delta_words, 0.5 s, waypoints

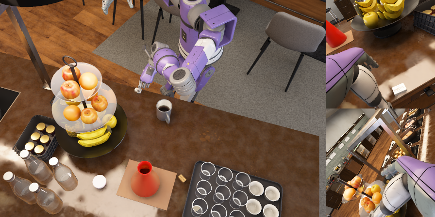R -156 805 1010, 5 25 -97, -98 18 0, 96, tips 15 -12 123, 21 106 124, 4 106 125, -13 107 122. L -54 1241 939, -18 98 12, 35 -5 93, 72, tips 15 12 123, 15 -106 124, 6 -44 75, -10 -40 67. Camera 2225, 4 85 53, 100 -4 0

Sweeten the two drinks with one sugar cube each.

R right 0 L left 5 down 8 tipaway 0 close 18t500487501i500513501m500501501r500500500
